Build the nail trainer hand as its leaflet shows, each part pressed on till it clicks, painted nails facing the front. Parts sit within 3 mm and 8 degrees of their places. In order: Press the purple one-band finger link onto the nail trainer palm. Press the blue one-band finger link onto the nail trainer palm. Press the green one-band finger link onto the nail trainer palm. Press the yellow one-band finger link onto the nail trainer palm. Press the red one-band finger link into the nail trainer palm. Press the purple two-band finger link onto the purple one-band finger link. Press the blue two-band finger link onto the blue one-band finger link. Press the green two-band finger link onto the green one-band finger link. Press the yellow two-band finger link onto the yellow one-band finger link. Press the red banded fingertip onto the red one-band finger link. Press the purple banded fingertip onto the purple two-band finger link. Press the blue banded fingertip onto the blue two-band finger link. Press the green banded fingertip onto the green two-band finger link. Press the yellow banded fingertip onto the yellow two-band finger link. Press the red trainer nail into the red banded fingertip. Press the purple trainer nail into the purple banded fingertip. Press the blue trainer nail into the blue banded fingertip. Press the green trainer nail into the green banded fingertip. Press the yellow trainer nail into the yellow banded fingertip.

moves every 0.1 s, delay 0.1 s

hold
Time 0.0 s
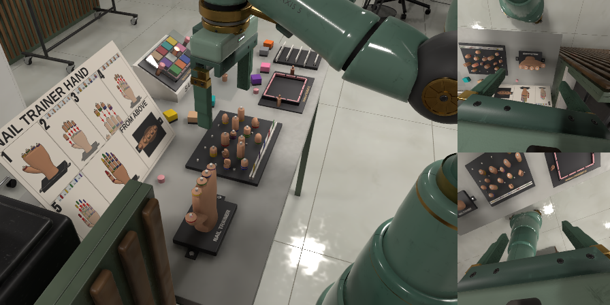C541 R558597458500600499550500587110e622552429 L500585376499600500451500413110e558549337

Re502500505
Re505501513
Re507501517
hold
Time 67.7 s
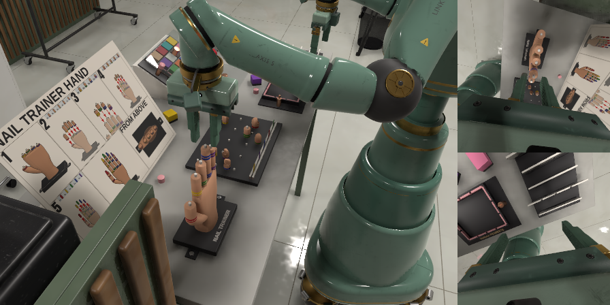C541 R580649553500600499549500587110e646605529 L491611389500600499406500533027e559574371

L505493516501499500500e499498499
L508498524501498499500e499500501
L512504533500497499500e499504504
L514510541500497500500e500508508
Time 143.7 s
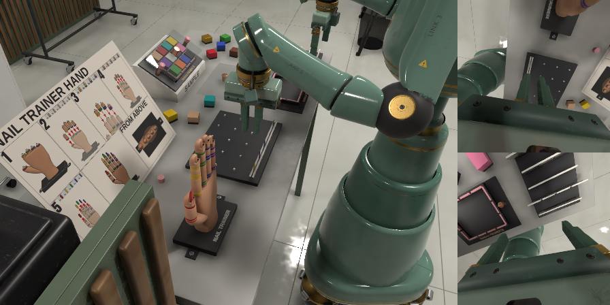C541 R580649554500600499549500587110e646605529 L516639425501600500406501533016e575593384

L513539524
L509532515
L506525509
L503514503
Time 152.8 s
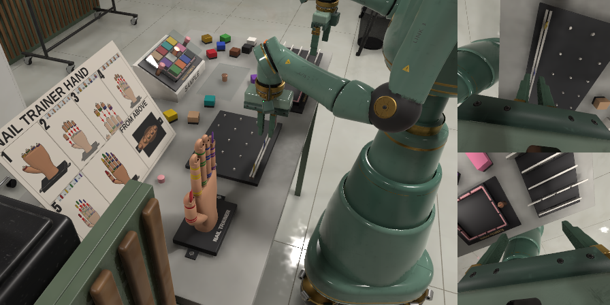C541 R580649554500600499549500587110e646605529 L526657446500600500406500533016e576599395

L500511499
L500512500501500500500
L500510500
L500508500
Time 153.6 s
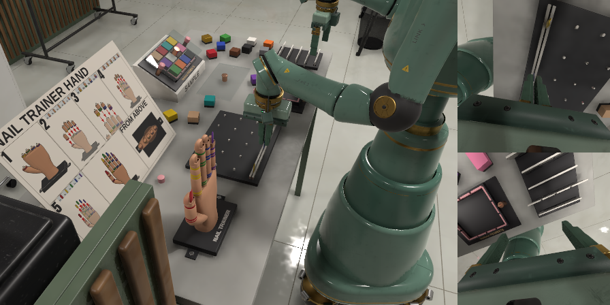C541 R580649554500600499549500587110e646605529 L525664446500600501406500533001e577599396

hold
L500498500
L500489500
L500479499
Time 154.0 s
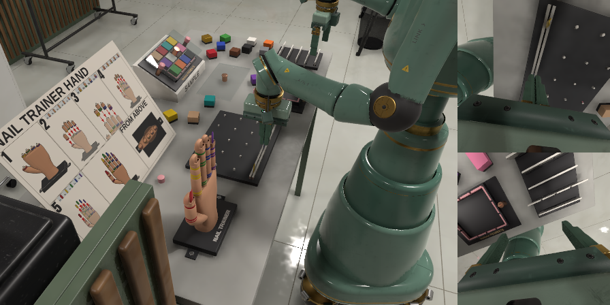C541 R580649554500600499549500587110e646605529 L525662446500600501406500533001e577599395

L499472497
L496468493
L493463487e494494490
L489460480
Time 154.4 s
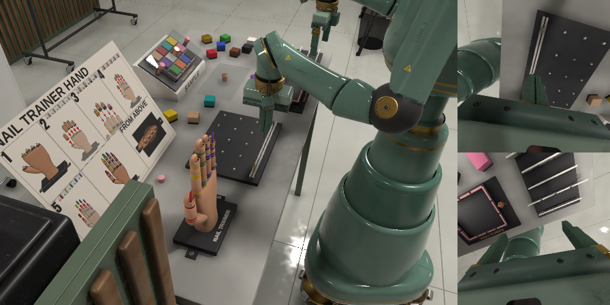C541 R580649554500600499549500587110e646605529 L524648443499600501406499533001e575597391

L484458472
L481456466
L479455464e480474471
L479456463e481471472
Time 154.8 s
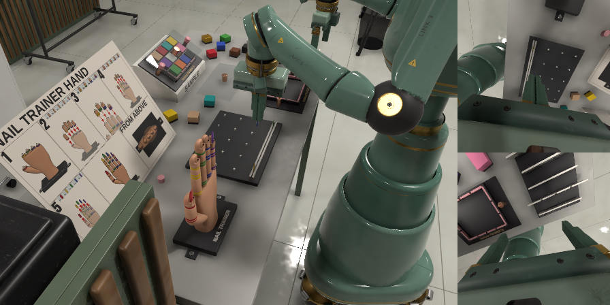C541 R580649553500600499549500587110e646605529 L516630430499600501406499533001e568588380

L479457463e482468472
L480459464e484466473
L480462464e487468476
L479465463e490470480
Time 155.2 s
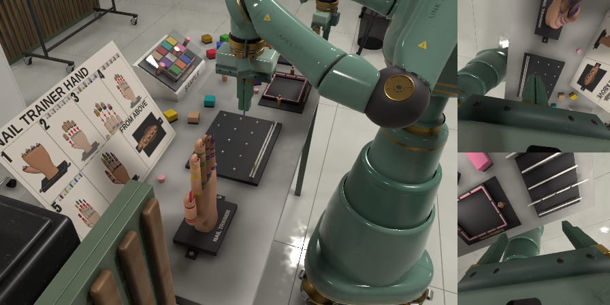C541 R580649554500600499549500587110e646605529 L506610412500600501406499533001e562574369

L480471464e493475485
L480475464e495480489
L480482464e496487493
L481489465e497492496
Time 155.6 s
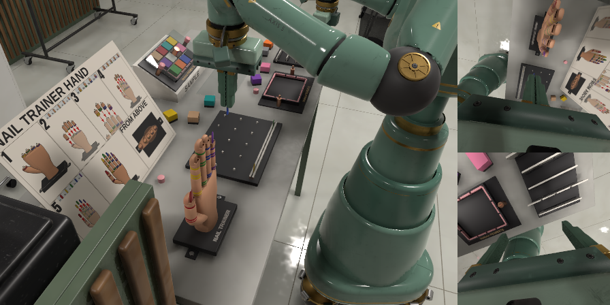C541 R580649554500600499549500587110e646605529 L499601398500600501406500533001e559566364

L484495471e497493497
L487498476e498492497
L491500484e499495498
L495501491e499499500
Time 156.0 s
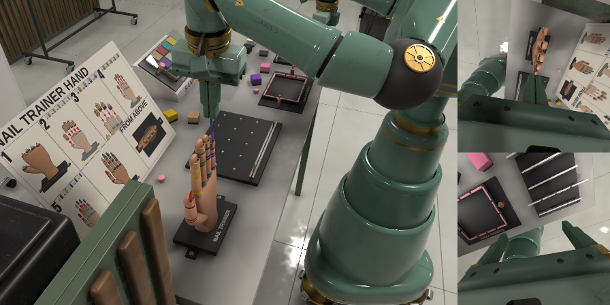C541 R580649553500600499549500587110e646605529 L493600388500600501406500533001e558563362

L498501496e500502501
hold
hold
hold
hold
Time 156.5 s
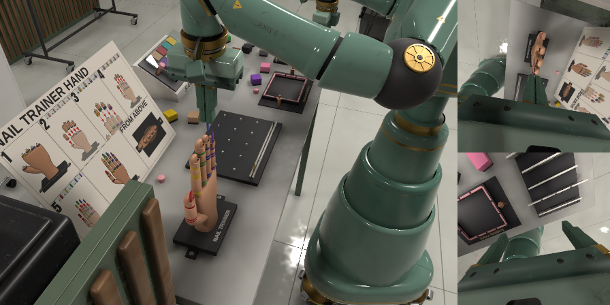C541 R580649554500600499549500587110e646605529 L492600387500600500406500533001e558563363

hold
L500499501
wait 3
L499506501
L498512501
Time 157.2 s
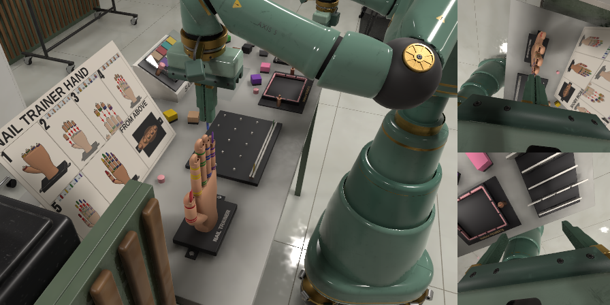C541 R580649554500600499549500587110e646605529 L492600387500600500406500533001e558564363

L499515501
L500514500
L500512500
L501509500
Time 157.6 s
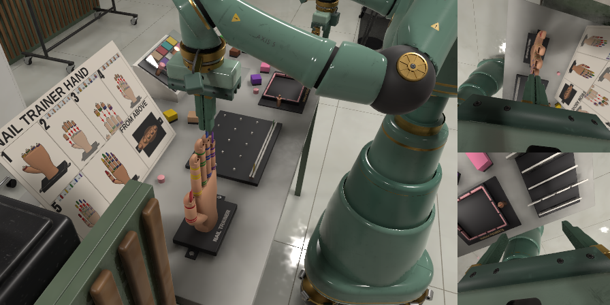C541 R580649554500600499549500587110e646605529 L492606387500600500406500533001e559568366

L501508500
L500507500
L500508500
L500508500
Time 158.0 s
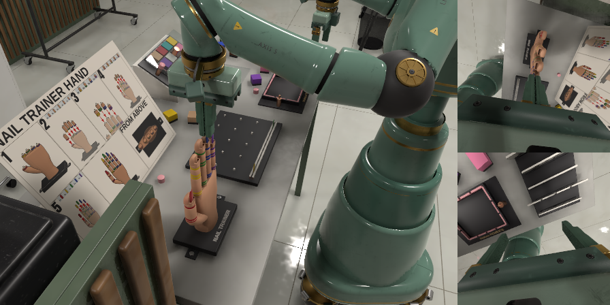C541 R580649554500600499549500587110e646605529 L492609387500600500406500533001e559570367

L500506500
hold
L500506500
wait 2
L500503500
L500501500500500499515e500503502
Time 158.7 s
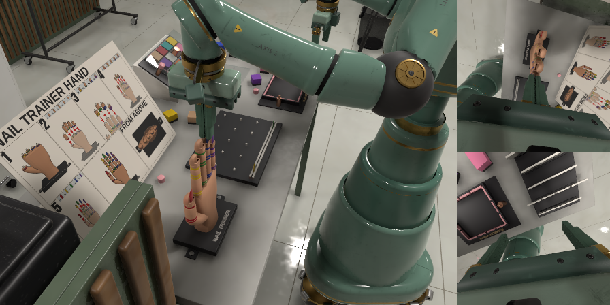C541 R580649554500600499549500587110e646605529 L492609387500600500406500533001e559570367

Le500503502
hold
hold
L501497501
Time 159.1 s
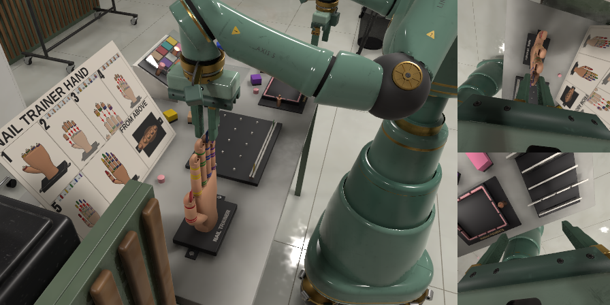C541 R580649554500600499549500587110e646605529 L491610387500600500406500533016e559571367

L501488500
L500480500
L502480504
L505485509
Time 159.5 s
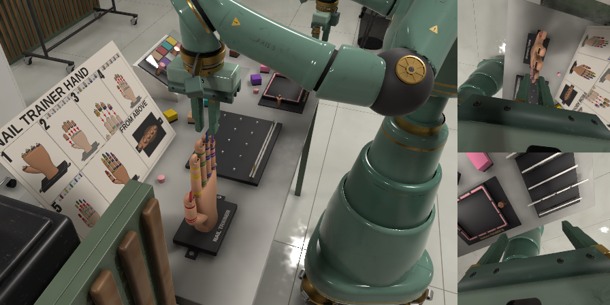C541 R580649553500600499549500587110e646605529 L492603388500600500406500533016e558566364

L509492516
L513498524e501500499
L518505533500500500500e502505502
L521511540e501508505
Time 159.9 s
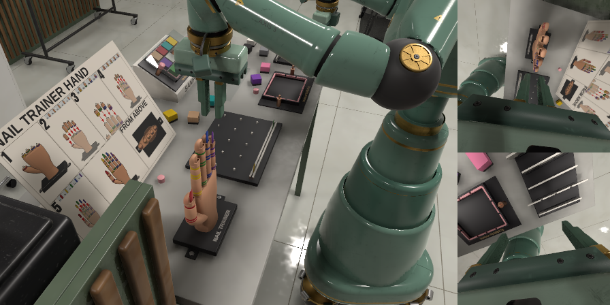C541 R580649554500600500549500587110e646605529 L496602396500600500406500533016e558565363

L523517544e500512509
L522521544e500517513
L523527545e501523517
L523530544e503527521
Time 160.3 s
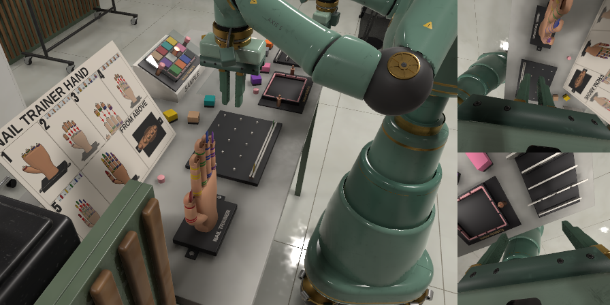C541 R580649554500600500549500587110e646605529 L505610415500600500406500533016e559572369

L523533543e506530525
L523535544e509532529
L523538544e512533533
L523537543e514531534
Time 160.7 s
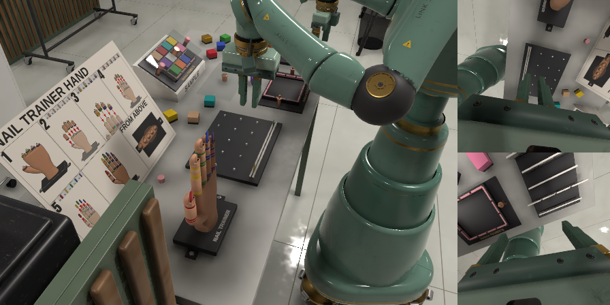C541 R580649553500600499549500587110e646605529 L515625433500600500406500533016e562585381

L524538544e515529535
L523537544e515525535
L523535544e515521535
L522532542e514517533
